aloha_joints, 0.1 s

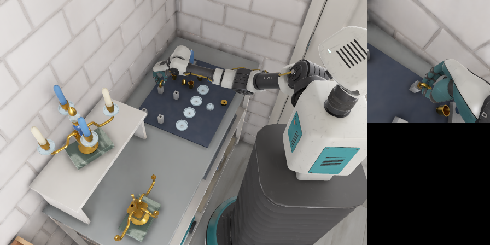R joints 27 35 61 27 -56 9, 537 -556 79, 1 3 -100, 92 -40 0, 8, tips 15 35 125, 24 57 127, 6 57 126, -10 40 66, -21 39 60. Torso joints 458. Base. Camera 381 536 1272, 2 -58 -82, -100 -3 -1
[0.479, 0.610, 1.061, 0.470, -0.972, 0.155, 0.08, 0.015, 0.035, 0.125, 0.024, 0.057, 0.127, 0.006, 0.057, 0.126, -0.010, 0.040, 0.066, -0.021, 0.039, 0.060, 0.458, 0.000, 0.000, 0.000]

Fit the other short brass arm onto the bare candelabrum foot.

[0.478, 0.610, 1.060, 0.471, -0.972, 0.155, 0.00, 0.016, 0.043, 0.122, 0.023, 0.052, 0.124, 0.006, 0.054, 0.124, -0.010, 0.040, 0.066, -0.021, 0.039, 0.059, 0.458, 0.000, 0.000, 0.000]
